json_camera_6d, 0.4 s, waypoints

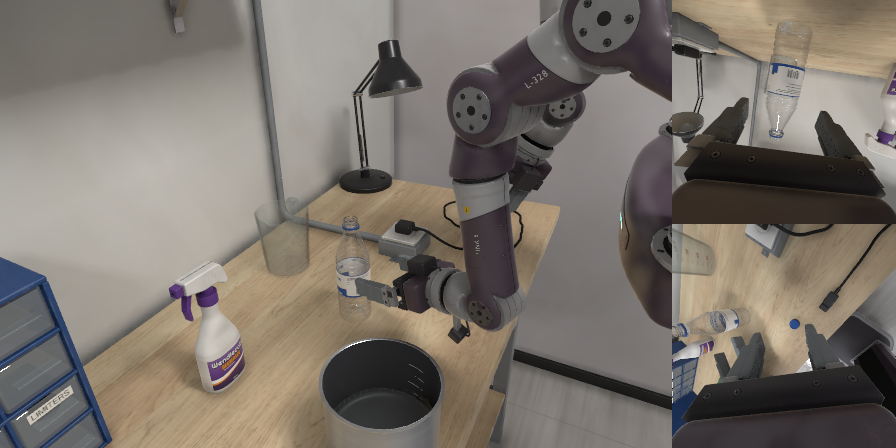R 277 -27 890, -35 74 57, 93 18 33, 58. L 85 88 848, -60 -9 79, -77 34 -54, 94. Camera 1513, -6 -88 -47
{"right": {"position": [0.277, -0.027, 0.890], "rotation": [-0.138, -0.644, 0.752, 0.928, 0.182, 0.326], "gripper": 0.058}, "left": {"position": [0.085, 0.088, 0.848], "rotation": [0.224, 0.936, 0.273, -0.766, 0.342, -0.545], "gripper": 0.094}}

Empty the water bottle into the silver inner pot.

{"right": {"position": [0.277, -0.027, 0.890], "rotation": [-0.138, -0.645, 0.751, 0.928, 0.180, 0.326], "gripper": 0.058}, "left": {"position": [0.096, 0.081, 0.826], "rotation": [0.218, 0.936, 0.276, -0.766, 0.340, -0.546], "gripper": 0.094}}
